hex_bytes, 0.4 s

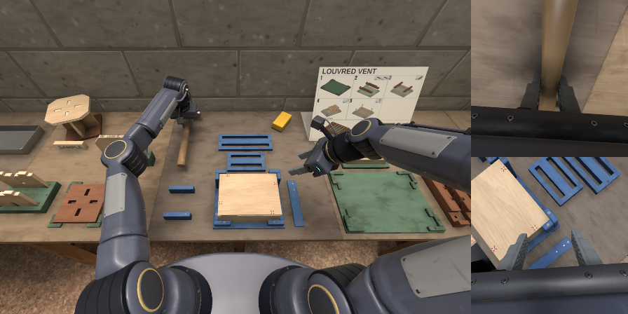R 189 516 358, -44 85 31, 57 0 82, 60. L -213 663 670, -1 99 16, -100 -1 -2, 22. Base. Head 0 53. Camera 700, 0 80 60, 100 0 0

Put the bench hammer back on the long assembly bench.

80080080080080080073680980683B800800800FF1800800800800800
